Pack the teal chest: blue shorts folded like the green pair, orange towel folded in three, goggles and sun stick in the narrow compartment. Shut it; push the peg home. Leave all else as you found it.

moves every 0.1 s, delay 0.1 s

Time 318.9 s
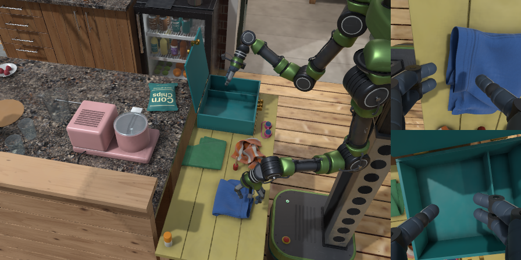C546 R541809643470595506527502596045t500469646i512531647m488531647e633788619 L554844486503600499403503526051t500535645i512467646m488467646e655792498

L449504525499499493500
L453507524499499493500
L460514521499499495500
L468522517499500497500
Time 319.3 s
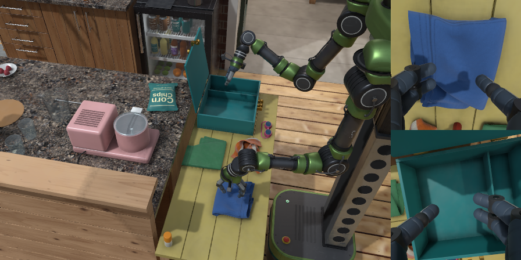C546 R541809643470595506527502596045t500469646i512531647m488531647e633788619 L537846494511599498404511524052t500535645i512466646m488466646e634793495

L480529510
L489532505
L497524501
hold
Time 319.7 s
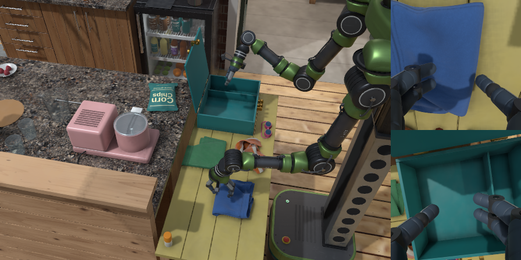C546 R541809643470595506527502596045t500469646i512531647m488531647e633788619 L528855499514599497404515524052t500535645i512466646m488466646e623792495

hold
hold
L501500500
hold
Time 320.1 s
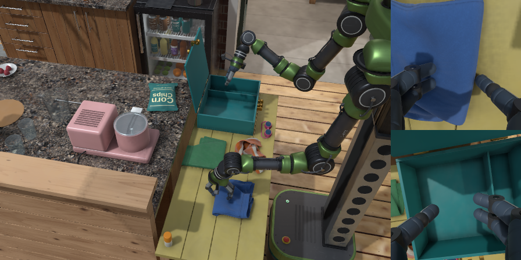C546 R541809643470595506527502596045t500469646i512531647m488531647e633788619 L527858499514599497404514524052t500535645i512466646m488466646e623792495

L501501500
hold
L501501499
L501502499
